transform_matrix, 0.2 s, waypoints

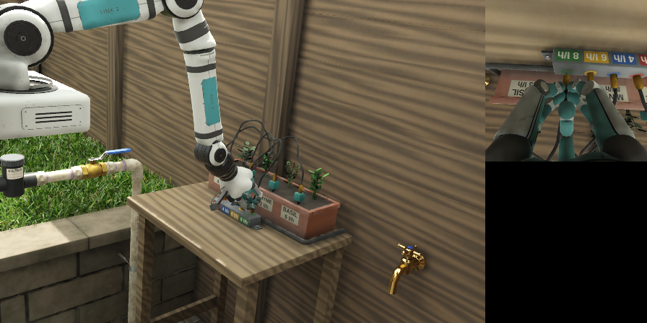R 690 -87 875, 71 0 -71, 55 63 55, 14, tips 0 -16 148, 16 -5 148, 7 5 143, 13 -17 93, -7 -5 143. Camera -270 -1042 1432, 65 69 -31, 75 -66 10
matrix: -0.445 0.549 0.708 0.690 0.775 0.632 -0.003 -0.087 -0.449 0.547 -0.706 0.875; gripper: 0.014; thumb: 0.000 -0.016 0.148; index: 0.016 -0.005 0.148; middle: 0.007 0.005 0.143; ring: 0.013 -0.017 0.093; little: -0.007 -0.005 0.143

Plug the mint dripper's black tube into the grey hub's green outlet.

matrix: -0.448 0.553 0.703 0.688 0.781 0.624 0.007 -0.088 -0.435 0.552 -0.712 0.869; gripper: 0.015; thumb: 0.000 -0.014 0.147; index: 0.013 -0.004 0.147; middle: -0.007 -0.010 0.129; ring: 0.013 -0.017 0.094; little: 0.011 0.004 0.129
